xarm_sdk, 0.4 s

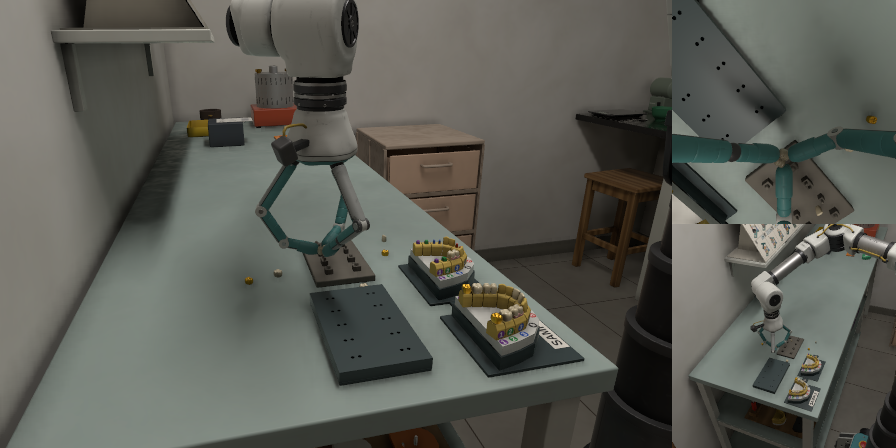R 536 -35 39, 0 -2 -100, 42 -91 2, 10, tips 0 -11 167, 10 5 168, -10 6 168. Base. Camera 606 518 311, -15 -92 -36, -99 16 -1
arm.set_servo_cartesian([536.2, -34.9, 39.4, 178.7, 0.4, 24.9])
arm.set_gripper_position(47)
arm.move_thumb(0.0, -11.1, 167.4)
arm.move_index(9.7, 5.4, 167.8)
arm.move_middle(-9.9, 5.9, 167.6)
base.move(0.0, 0.0, 0.0)

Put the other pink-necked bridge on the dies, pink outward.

arm.set_servo_cartesian([416.4, -58.0, 50.4, 175.5, 0.4, -4.0])
arm.set_gripper_position(0)
arm.move_thumb(0.0, -8.5, 166.4)
arm.move_index(4.7, 2.8, 164.7)
arm.move_middle(-4.2, 3.6, 164.6)
base.move(-0.1, 0.0, 0.0)
